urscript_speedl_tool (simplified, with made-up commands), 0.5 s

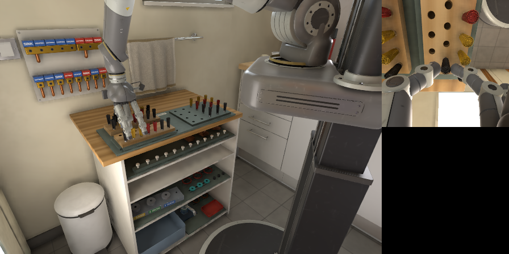R -258 400 805, 3 100 -4, 60 -5 -80, 16, tips 0 -20 176, 30 111 168, 0 19 179, -30 111 167. Base. Camera 485, 0 45 89, 100 -1 0

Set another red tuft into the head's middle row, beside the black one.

speedl(in_tool([0.067, -0.009, -0.061, 0.00, -0.01, -0.02]), a=5)
rq_move(212)
set_thumb([0.000, -0.007, 0.000])
set_index([0.000, 0.023, -0.017])
set_middle([0.000, 0.005, 0.000])
set_ring([0.000, 0.023, -0.018])
set_base([0.000, 0.000, 0.000])
